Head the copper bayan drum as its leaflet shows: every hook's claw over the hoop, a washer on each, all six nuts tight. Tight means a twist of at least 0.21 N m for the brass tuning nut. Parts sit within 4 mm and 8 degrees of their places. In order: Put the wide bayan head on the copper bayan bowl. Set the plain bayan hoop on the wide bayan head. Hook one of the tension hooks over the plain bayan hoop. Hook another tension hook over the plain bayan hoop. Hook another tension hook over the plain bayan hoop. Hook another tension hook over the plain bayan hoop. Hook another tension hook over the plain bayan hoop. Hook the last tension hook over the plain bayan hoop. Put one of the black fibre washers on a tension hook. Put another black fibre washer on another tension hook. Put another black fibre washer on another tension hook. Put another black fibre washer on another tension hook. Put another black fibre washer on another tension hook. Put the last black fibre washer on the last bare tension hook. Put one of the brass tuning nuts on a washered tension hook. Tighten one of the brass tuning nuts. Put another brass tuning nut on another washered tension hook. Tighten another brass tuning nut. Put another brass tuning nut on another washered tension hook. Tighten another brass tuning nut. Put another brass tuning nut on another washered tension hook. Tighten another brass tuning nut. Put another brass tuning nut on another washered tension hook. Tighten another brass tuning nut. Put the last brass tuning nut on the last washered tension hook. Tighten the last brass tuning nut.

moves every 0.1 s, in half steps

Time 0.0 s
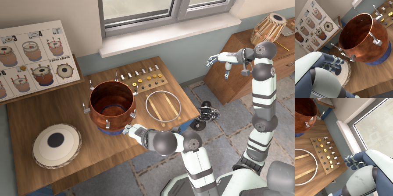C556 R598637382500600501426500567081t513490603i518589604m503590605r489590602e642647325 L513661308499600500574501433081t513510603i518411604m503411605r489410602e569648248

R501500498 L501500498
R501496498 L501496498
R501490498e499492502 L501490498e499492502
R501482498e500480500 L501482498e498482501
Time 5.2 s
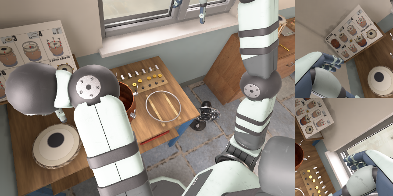C556 R537570374501600501427500568081t513490603i518589604m503590605r489590602e585579317 L452594300500600500573500432081t513510603i518411604m503411605r489410602e511580240

B541550499
B538547499
B535543498
B531538498
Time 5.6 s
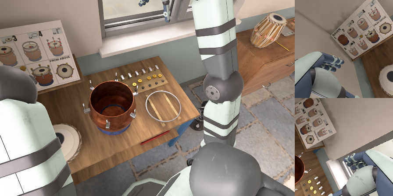C556 R512570370501600501427500569081t513490603i518589604m503590605r489590602e559579313 L427594297500600500573501431081t513510603i518411604m503411605r489410602e484580237

B527532499
B521525500
B515518500
B509511499
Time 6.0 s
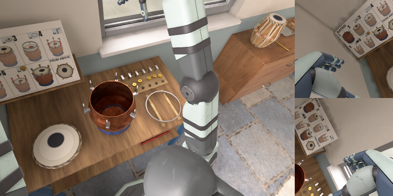C556 R499570369501600501427500569081t513490603i518589604m503590605r489590602e544579311 L413594296500600500573500431081t513510603i518411604m503411605r489410602e470580235

hold
hold
hold
hold
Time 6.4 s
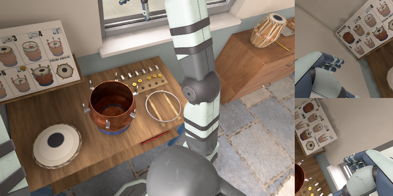C556 R501570369500600501427500569081t513490603i518589604m503590605r489590602e543579311 L415594296499600500573501431081t513510603i518411604m503411605r489410602e468580235

hold
hold
hold
hold
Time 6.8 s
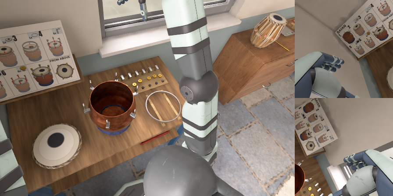C556 R499570369501600500427500569081t513490603i518589604m503590605r489590602e543579311 L414594296500600500573500431081t513510603i518411604m503411605r489410602e468580235

hold
hold
R499502498
R492508502498502501500
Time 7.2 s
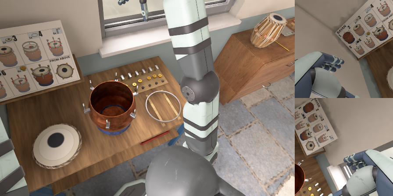C556 R500570369500600500427500569081t513490603i518589604m503590605r489590602e543579311 L414594296499600500573501431081t513510603i518411604m503411605r489410602e468580235

R477524508494504502500
R456548515488508503500e486508510
R435574521484514502500e484510510
R421600523480518501500e479514514
